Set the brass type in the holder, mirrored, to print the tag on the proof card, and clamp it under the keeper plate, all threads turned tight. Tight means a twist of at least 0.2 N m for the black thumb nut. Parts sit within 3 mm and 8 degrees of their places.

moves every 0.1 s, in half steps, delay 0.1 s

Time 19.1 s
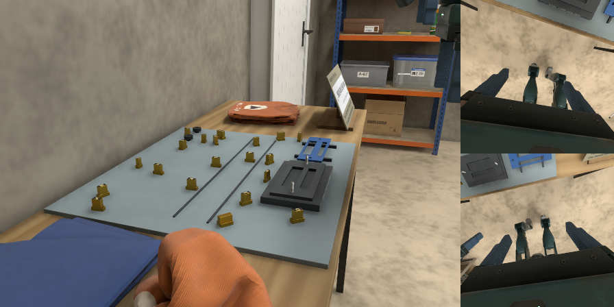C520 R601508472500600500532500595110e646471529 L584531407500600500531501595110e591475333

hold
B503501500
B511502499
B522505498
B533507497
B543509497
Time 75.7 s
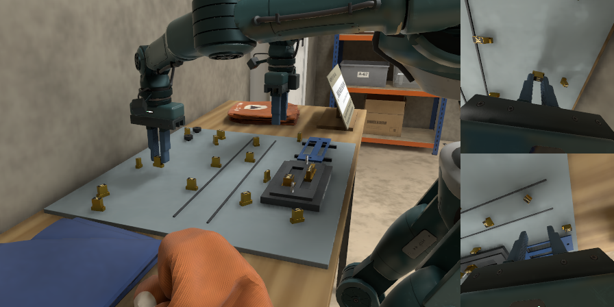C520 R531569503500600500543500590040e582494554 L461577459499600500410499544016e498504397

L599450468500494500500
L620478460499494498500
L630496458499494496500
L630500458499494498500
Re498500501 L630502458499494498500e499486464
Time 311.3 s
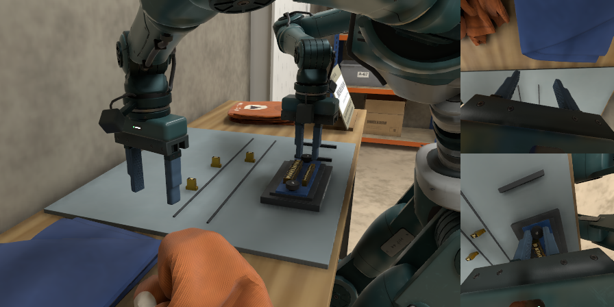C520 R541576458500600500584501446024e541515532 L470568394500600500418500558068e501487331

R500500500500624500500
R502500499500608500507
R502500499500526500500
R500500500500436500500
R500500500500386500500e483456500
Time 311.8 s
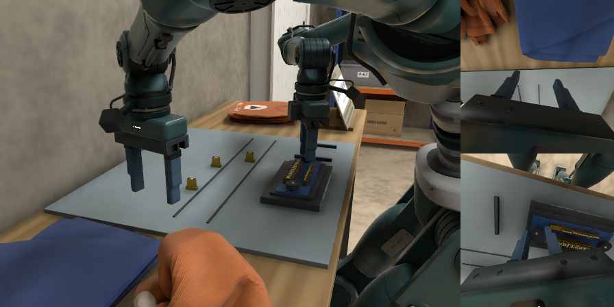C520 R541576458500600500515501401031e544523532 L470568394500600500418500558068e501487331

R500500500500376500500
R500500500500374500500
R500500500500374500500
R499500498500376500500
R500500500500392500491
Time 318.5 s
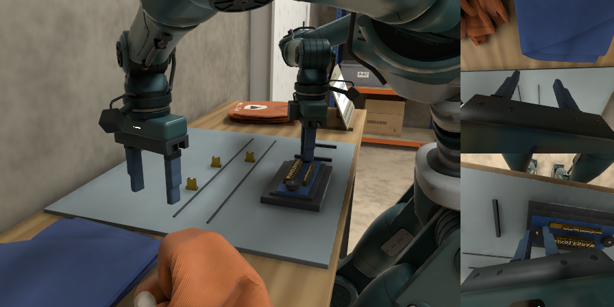C520 R541576458499600500502500400023e545525532 L470568394500600500418500558068e501487331

hold
hold
R498496501
R498474501
R498450505
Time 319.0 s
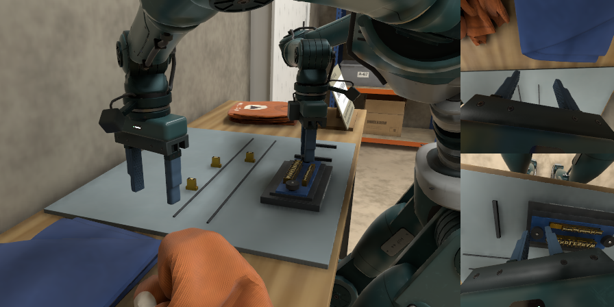C520 R541576458500600500501500400031e545525532 L470568394500600500418500558068e501487331

R488426532
R477418564
R464442599
R455476619500500500528
R451496631
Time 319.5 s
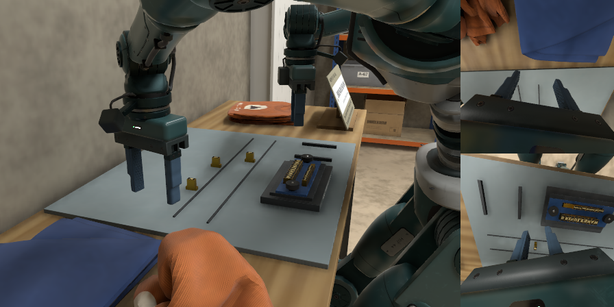C520 R536560473500600500501500400032e550514543 L470568394500600500418500558068e501487331

R451500631
R455500621
R459500609e566474535
R470500579e541484519
R481500552e522492509
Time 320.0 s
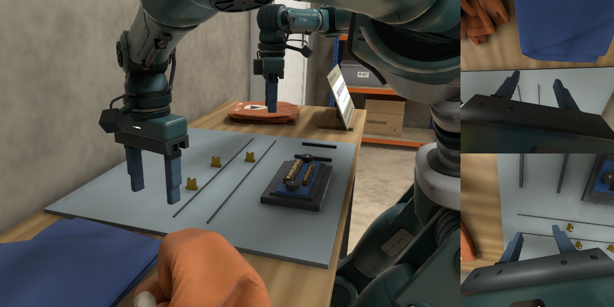C520 R524560504500600500501500400059e574508558 L470568394500600500418500558068e501487331

R491502522
R496500508
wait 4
R499502498
hold
hold
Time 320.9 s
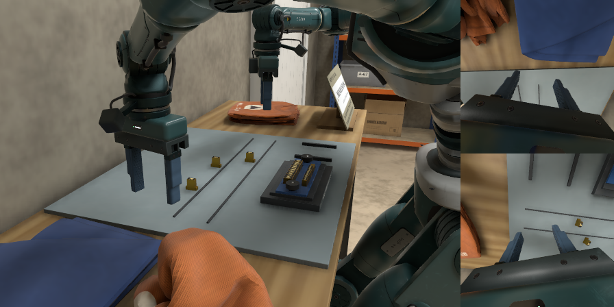C520 R523560509500600500501500400059e577507560 L470568394500600500418500558068e501487331

hold
hold
hold
hold
hold
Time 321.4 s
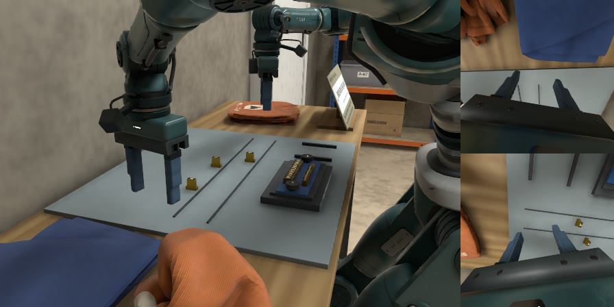C520 R523560508500600500501500400059e577507560 L470568394500600500418500558068e501487331

hold
hold
hold
hold
hold
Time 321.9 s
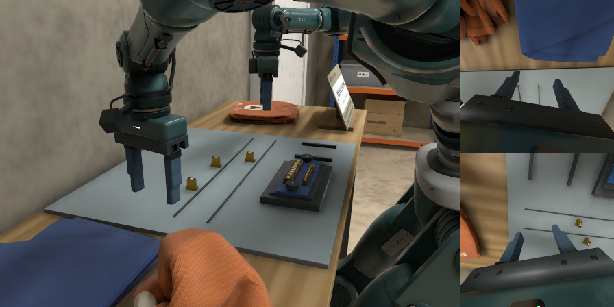C520 R523560508500600500501500400059e577507560 L470568394500600500418500558068e501487331

done
